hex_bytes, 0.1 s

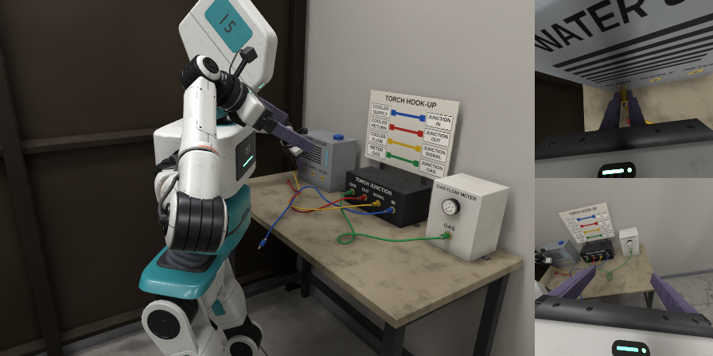R 63 185 872, 73 50 47, 37 29 -88, 128. L 166 579 1833, 31 86 41, 50 22 -84, 16. Base. Camera 1470, 0 33 95, 100 -1 0

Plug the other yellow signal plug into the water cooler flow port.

8008008008008008000008077FF804800800800FF9800800800
